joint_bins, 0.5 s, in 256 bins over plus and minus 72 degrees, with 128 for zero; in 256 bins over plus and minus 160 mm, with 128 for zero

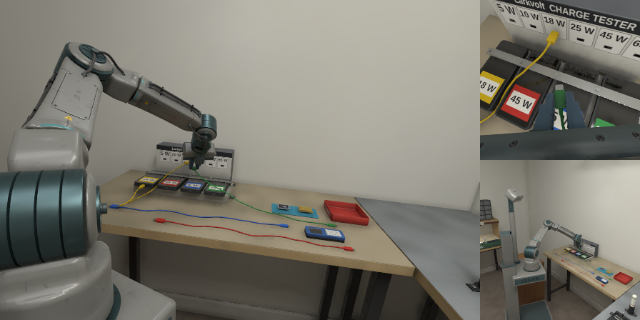R joints -52 57 -66 100 103 64 -98, 678 193 121, 45 47 -76, 71 -70 -1, 15. Torso joints 480. Base. Camera -110 -335 401, 89 38 -25, 41 -91 9

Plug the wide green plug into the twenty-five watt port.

123 137 127 112 125 102 174 0 128 128 128 128
